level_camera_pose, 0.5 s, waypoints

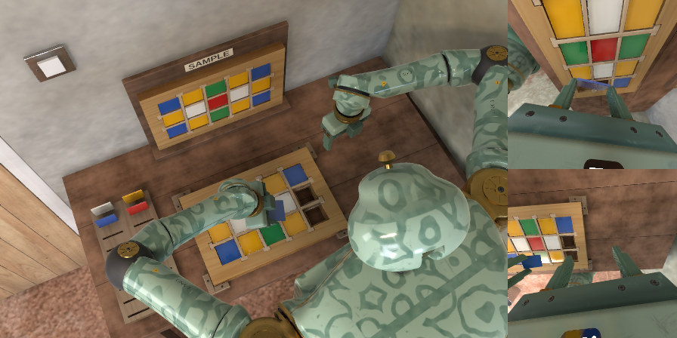R 195 1159 624, -1 100 0, 84 1 54, 72. L 16 1261 467, 38 90 21, -12 -17 98, 55. Base. Camera 1384, -2 91 42, 100 2 0
R549790406499600500584501554072 L504815367538590521488483598055 B500500500

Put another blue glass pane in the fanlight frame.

L531828370555580524461500592045 B500499500
